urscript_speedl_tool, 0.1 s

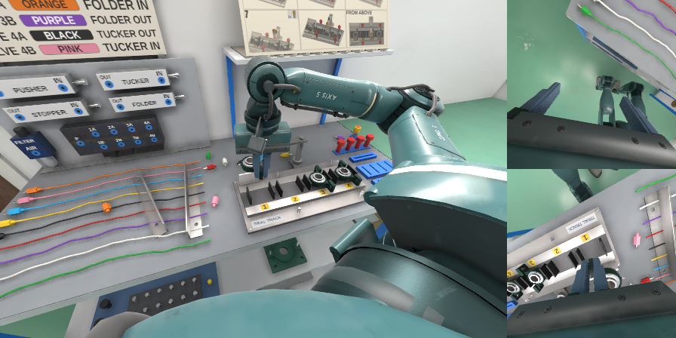R 18 292 322, 1 100 1, -100 1 -8, 9. L -431 224 -40, 0 100 0, 81 0 58, 110. Base. Head -35 41. Camera 413, 0 66 75, 100 0 0

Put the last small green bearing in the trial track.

speedl(in_tool([0.075, -0.088, 0.100, 0.02, 0.07, -0.57]), a=5) # right
rq_move(255) # right
speedl(in_tool([0.000, 0.000, 0.000, 0.00, 0.00, 0.00]), a=5) # left
rq_move(0) # left
set_base([0.000, 0.000, 0.00])
set_head([0.00, 0.00])
